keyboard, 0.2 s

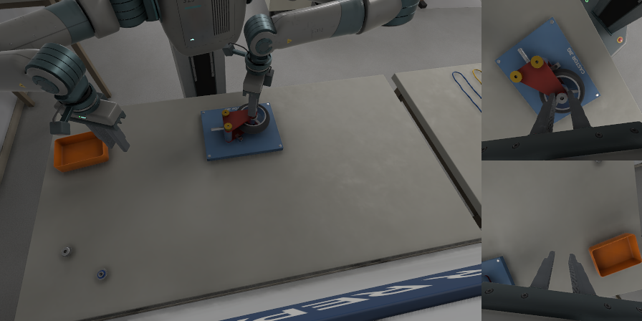R -323 580 352, 0 100 0, -97 0 24, 32. L 56 627 525, 0 100 0, 26 0 97, 27. Base. Camera 1508, 2 88 47, 100 -2 0

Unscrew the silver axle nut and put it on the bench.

L> a17 w5
